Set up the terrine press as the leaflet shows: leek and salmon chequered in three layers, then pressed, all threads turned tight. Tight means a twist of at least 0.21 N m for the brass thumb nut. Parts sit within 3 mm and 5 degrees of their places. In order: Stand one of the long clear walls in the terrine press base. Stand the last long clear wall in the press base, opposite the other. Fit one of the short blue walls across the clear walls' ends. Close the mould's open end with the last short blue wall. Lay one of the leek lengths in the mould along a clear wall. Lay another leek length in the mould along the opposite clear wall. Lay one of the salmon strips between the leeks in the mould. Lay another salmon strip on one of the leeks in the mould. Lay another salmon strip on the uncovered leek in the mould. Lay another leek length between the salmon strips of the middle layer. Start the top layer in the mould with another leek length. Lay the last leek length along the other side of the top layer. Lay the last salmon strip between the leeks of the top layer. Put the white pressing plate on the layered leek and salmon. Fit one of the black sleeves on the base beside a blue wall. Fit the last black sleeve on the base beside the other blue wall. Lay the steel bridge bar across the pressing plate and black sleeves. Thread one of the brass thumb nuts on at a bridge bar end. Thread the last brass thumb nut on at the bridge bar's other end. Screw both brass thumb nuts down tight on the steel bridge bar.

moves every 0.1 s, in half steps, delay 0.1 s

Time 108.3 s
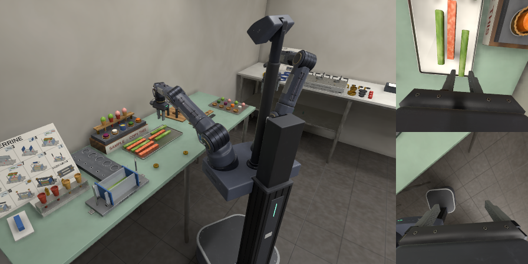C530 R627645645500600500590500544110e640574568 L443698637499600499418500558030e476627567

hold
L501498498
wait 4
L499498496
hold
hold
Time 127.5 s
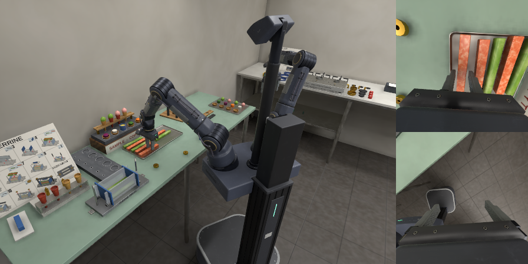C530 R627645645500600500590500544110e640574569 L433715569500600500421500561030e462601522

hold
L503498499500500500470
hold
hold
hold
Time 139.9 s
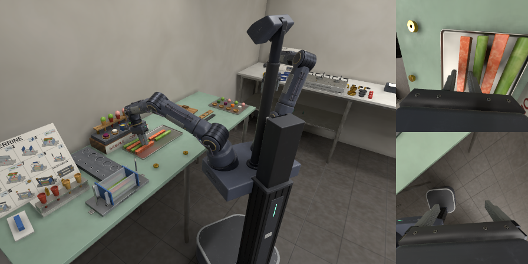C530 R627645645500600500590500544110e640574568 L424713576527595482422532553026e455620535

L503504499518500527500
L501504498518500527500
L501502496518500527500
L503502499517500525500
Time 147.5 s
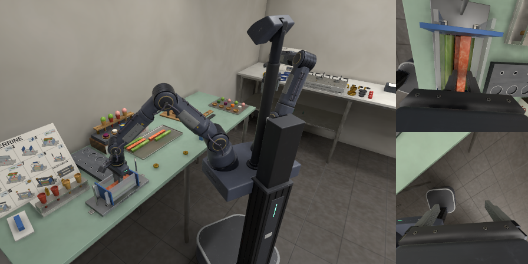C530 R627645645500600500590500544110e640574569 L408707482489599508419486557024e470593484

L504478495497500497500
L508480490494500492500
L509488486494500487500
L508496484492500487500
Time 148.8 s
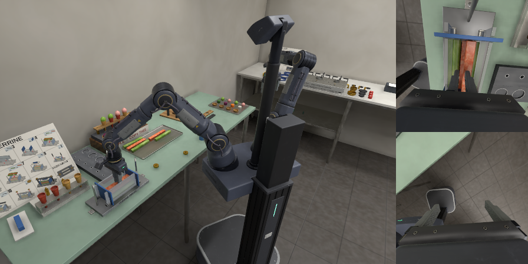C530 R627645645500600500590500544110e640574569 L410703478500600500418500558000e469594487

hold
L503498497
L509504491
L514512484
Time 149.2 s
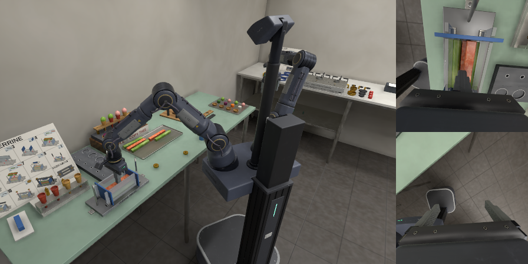C530 R627645645500600500590500544110e640574569 L411703477500600500418500558000e469593487

L510526489
L503538497
L491526508
L481508513
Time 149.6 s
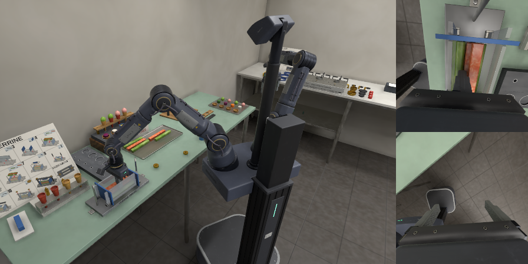C530 R627645645500600500590500544110e640574569 L411710477500600500418500558000e466597486

L483500513
L489498509
L494498504
L500498500
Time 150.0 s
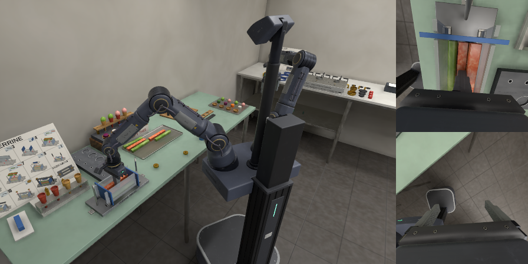C530 R627645645500600500590500544110e640574569 L408710479500600500418500558000e465598487

L505498497
L506496496
L505496497
hold
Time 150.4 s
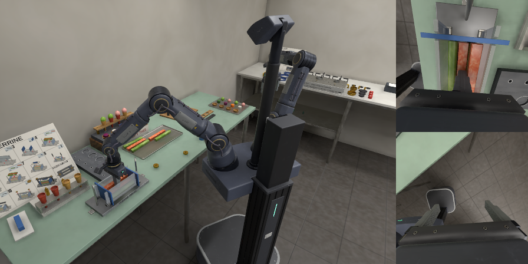C530 R627645645500600500590500544110e640574569 L408710479500600500418500558000e465598487

hold
hold
L503486499
L503468499
L502442501
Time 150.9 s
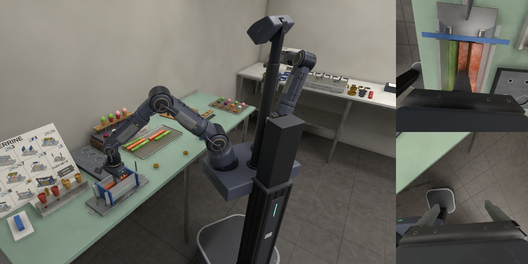C530 R627645645500600500590500544110e640574569 L409708479500600500418500558000e466596487

L503420505
L508416528
L514424553e540462513
L520438574
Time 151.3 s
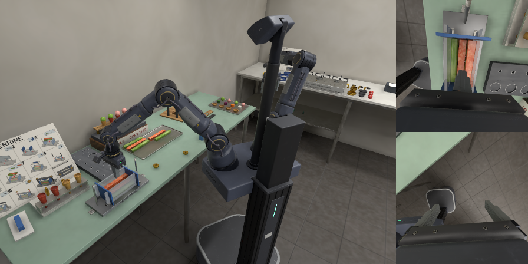C530 R627645645500600500590500544110e640574569 L410692483500600500418500558000e475588490

L522452585501500498530
L524462592
L525470597
L525488597
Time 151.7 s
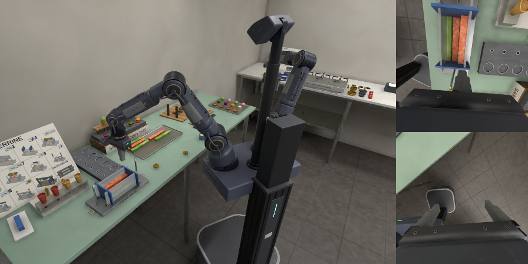C530 R627645645500600500590500544110e640574569 L414682502500600500418500558001e481582494

L526504599
L525512601
L526514599
L526514599
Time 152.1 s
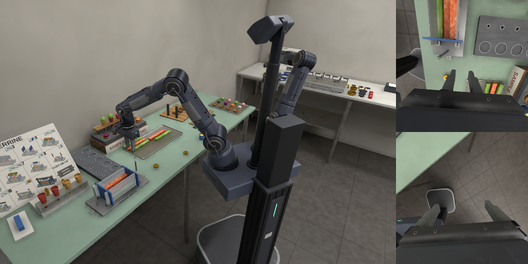C530 R627645645500600500590500544110e640574569 L419683524500600500418500558030e480583499

L526514599
L526514599e476516528
L526516599
L525516597
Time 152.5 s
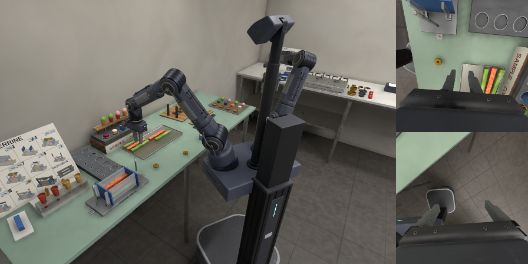C530 R627645645500600500590500544110e640574569 L425686546500600500418500558030e475586505

L526516599
L524514599
L524514599
L525514597
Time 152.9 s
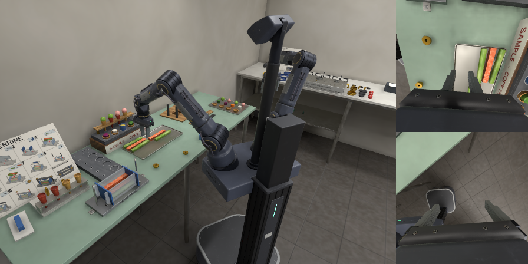C530 R627645645500600500590500544110e640574569 L430690568501600500418501558030e470591517

L527516597
L525516597
L524516599
L526516599e492542569
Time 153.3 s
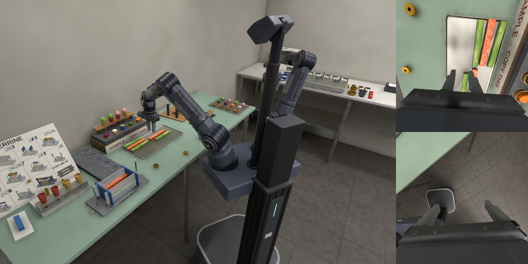C530 R627645645500600500590500544110e640574569 L435693590500600500418500558030e468598532

L527516597
L522514592
L521512583
L515508558
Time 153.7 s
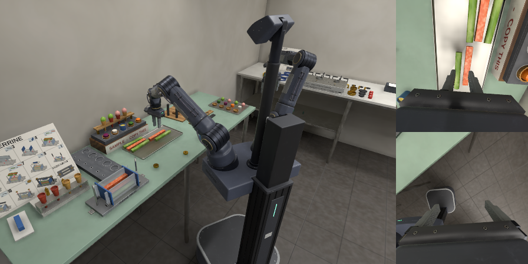C530 R627645645500600500590500544110e640574568 L440697611500600500418500558030e469607547

L510504533
L505502516
hold
L500500500
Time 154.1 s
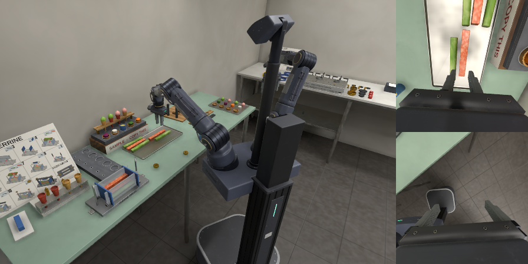C530 R627645645500600500590500544110e640574568 L442698618500600500418500558030e470610551

hold
L501498498
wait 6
L499502497503500503497
L499506496506500508500
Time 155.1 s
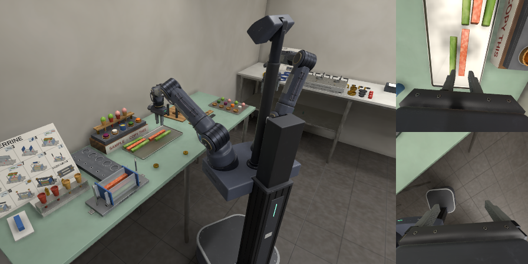C530 R627645645500600500590500544110e640574568 L442698618500600501418500558030e470610551

L498512493508500513500
L495514490513500519500
L495518490516500522500
L495518490517500525500
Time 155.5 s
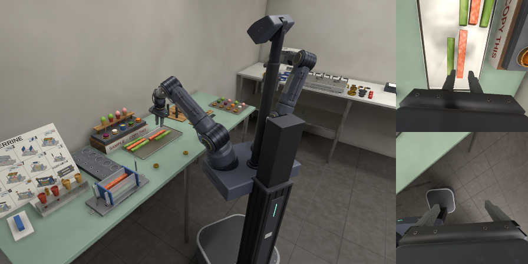C530 R627645645500600500590500544110e640574568 L441701617488599508419486557030e472604548

L495520490517500525500
L495518490516500522500
L495518490516500522500e527484509
L497516491514500522500e532486517
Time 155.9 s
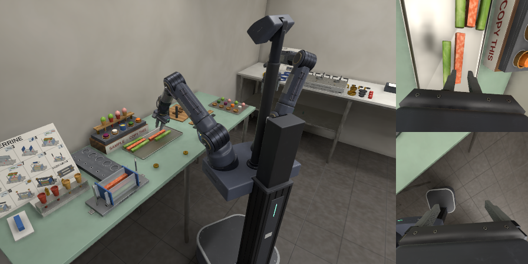C530 R627645645500600500590500544110e640574569 L440706615471594520423465554027e477599548

L499512491511500516500
L499506496508500509500
L499508496
L501512498
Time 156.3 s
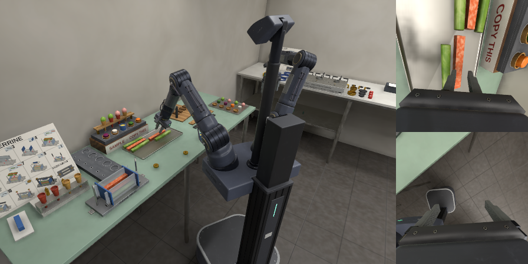C530 R627645645500600500590500544110e640574569 L439709614462588527428453551027e482598552

L501514498
L501512498
L501508498e511504516
L501504498
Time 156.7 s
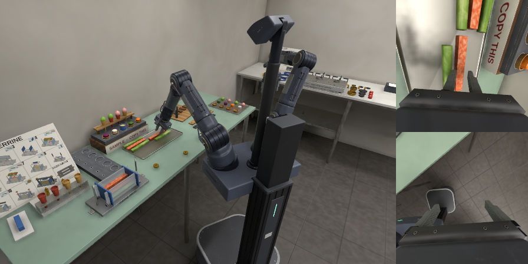C530 R627645645500600500590500544110e640574569 L439712614462589527428454551027e484599554

L503500497
L504500495e512500508
L504500495
L504500495498502499500
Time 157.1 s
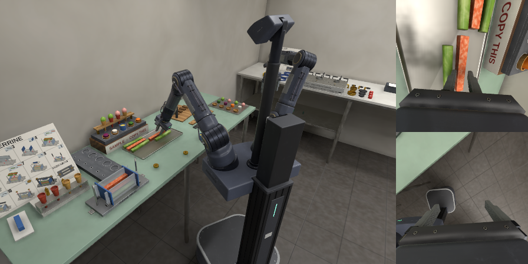C530 R627645645500600500590500544110e640574569 L440712614462588527428453551026e486599556

L499504497492500491500
L493504502485500480500
L493506502482500473500
L496504501482500473500
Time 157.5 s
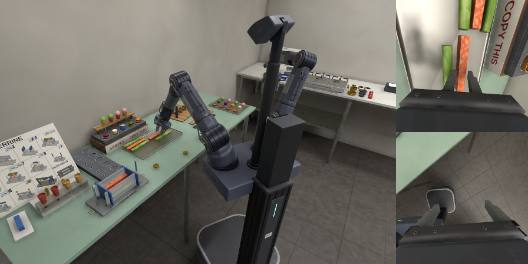C530 R627645645500600500590500544110e640574569 L439713614471594520424465554027e475603551

L500504500484500473500
L501504498484500473500
L499504497481500475500
L499506497483500475500
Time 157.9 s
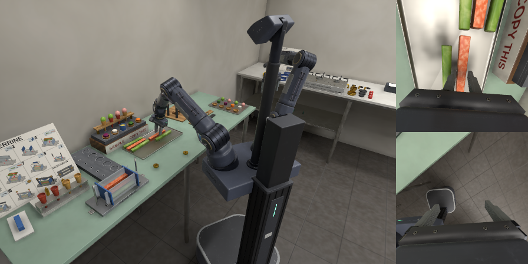C530 R627645645500600500590500544110e640574568 L439714614491599506419489558027e468613551

L503508499491500484500
L501508498
hold
hold
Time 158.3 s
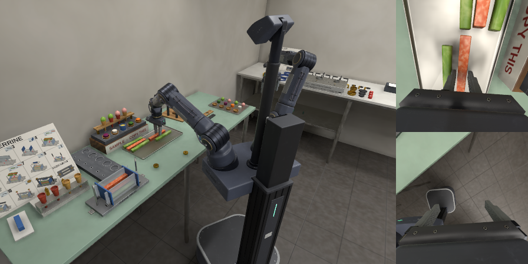C530 R627645645500600500590500544110e640574568 L439716614501600500419500558027e466617553

hold
L501500498500500500473
hold
hold
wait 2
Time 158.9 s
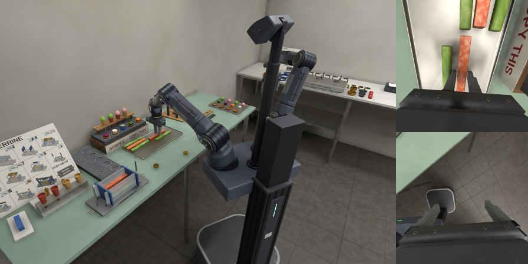C530 R627645645500600500590500544110e640574568 L439716614500600500419500558021e466617553

hold
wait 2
L501484498
L501466498
L499440489
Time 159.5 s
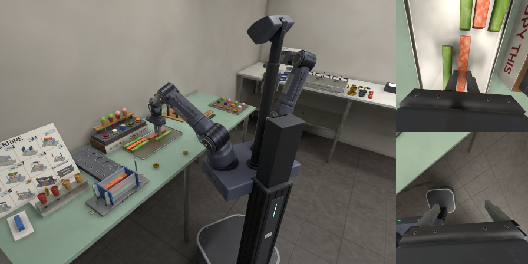C530 R627645645500600500590500544110e640574568 L439713614500600500419500558020e467616552

L498424474
L492434442498500499500
L484456415
L480470401499500497500e491458427
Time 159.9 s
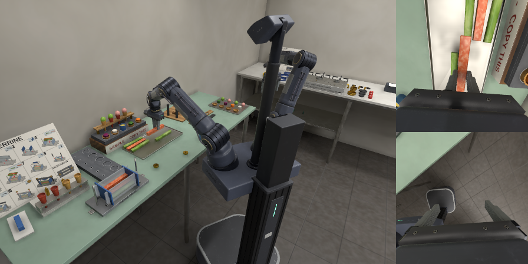C530 R627645645500600500590500544110e640574568 L437700603500600499419501558020e468604542

L480474394497500497500
L484476398497500497500
L482474395497500497500
L484476398
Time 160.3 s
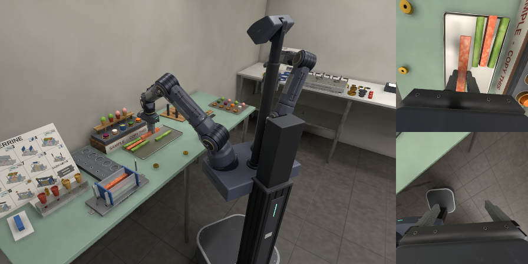C530 R627645645500600500590500544110e640574569 L432694580502600498419503558020e468595526

L484476398499500497500
L482474397497500495500
L482474397
L484476398
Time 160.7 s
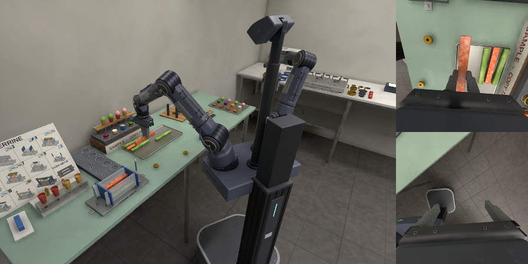C530 R627645645500600500590500544110e640574569 L428689558505600497419506558020e472589513

L482476395497500497500
L482476397
L482476395497500497500
L482476395
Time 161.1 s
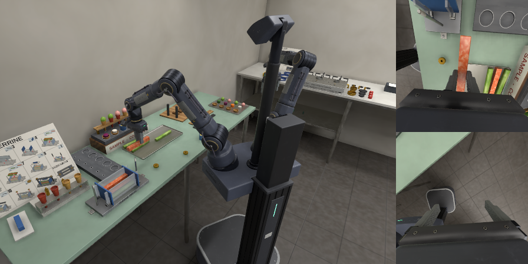C530 R627645645500600500590500544110e640574569 L424684535507600495419508558020e477584503

L482474395499500497500
L482474395497500497500
L482478397e509496472
L482480395496498499500
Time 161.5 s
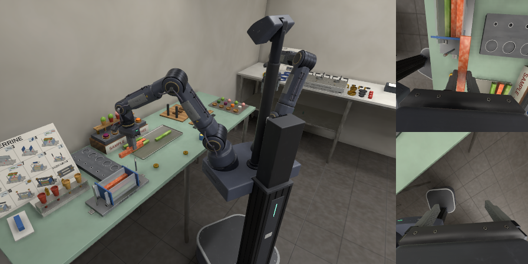C530 R627645645500600500590500544110e640574569 L420679513509599494419511558020e480582497

L483484393497498497500
L484494398
L482510401499500497500
L487536418
